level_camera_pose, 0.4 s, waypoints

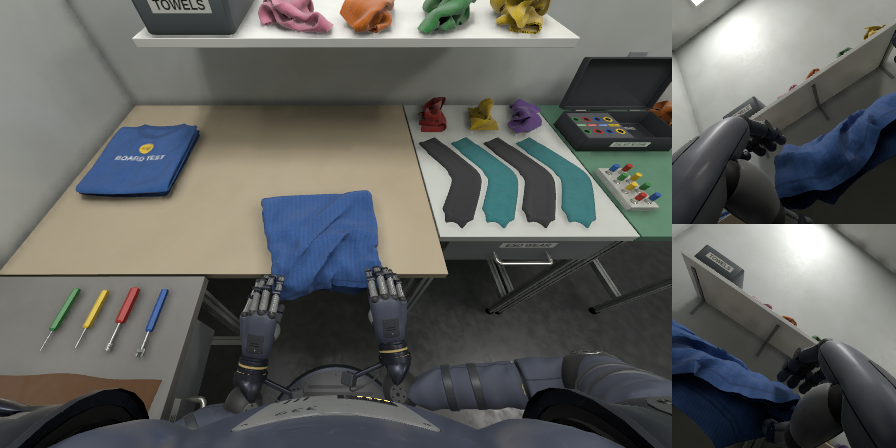R 83 583 247, -13 36 92, -5 -93 35, 44, tips 15 17 124, 21 76 125, 4 77 125, -13 77 122, -28 79 109. L -133 597 219, 14 36 92, -6 93 -35, 86, tips 15 4 124, 21 -97 125, 4 -97 125, -12 -98 121, -27 -94 107. Base. Head 0 54. Camera 597, 0 81 58, 100 0 0
R521646312487536592495407535044t500500500i500500500m500500500r500500500l500500500 L467649305514536592494593465086t500500500i500500500m500500500r500500500l500500500 B500500500 E500500

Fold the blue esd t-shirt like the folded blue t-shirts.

L467649305514536592495593464085t500499500l499497499
